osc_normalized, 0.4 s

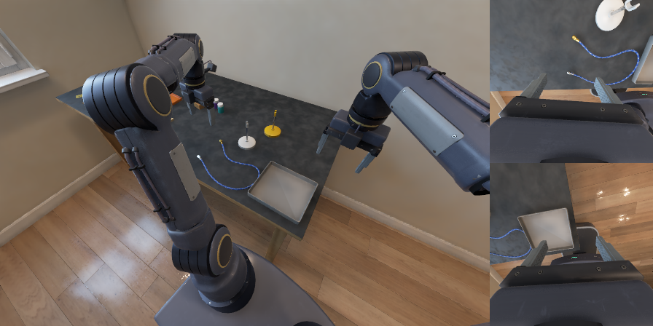R 440 59 221, 1 1 -100, 2 -100 -1, 96. L 363 527 183, 0 0 -100, 2 -100 0, 95. Camera 31 50 588, 49 41 -77, 64 -77 0

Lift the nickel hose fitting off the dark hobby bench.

[-0.137, 0.439, -0.150, 0.191, -0.109, 0.276, 0.20, 0.066, -0.008, -0.100, 0.016, -0.017, 0.249, 0.19]
